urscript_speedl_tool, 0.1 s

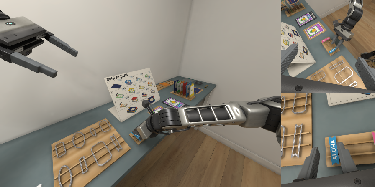R -13 362 322, -50 74 46, 68 0 74, 34. L -223 41 285, 76 61 23, 3 31 -95, 110. Base. Camera 1245, 0 46 89, 100 0 0

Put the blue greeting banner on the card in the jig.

speedl(in_tool([-0.033, 0.009, 0.086, -0.08, -0.03, 0.05]), a=5) # right
rq_move(176) # right
speedl(in_tool([0.000, 0.000, 0.000, 0.00, 0.00, 0.00]), a=5) # left
rq_move(0) # left
set_base([0.000, 0.000, 0.00])
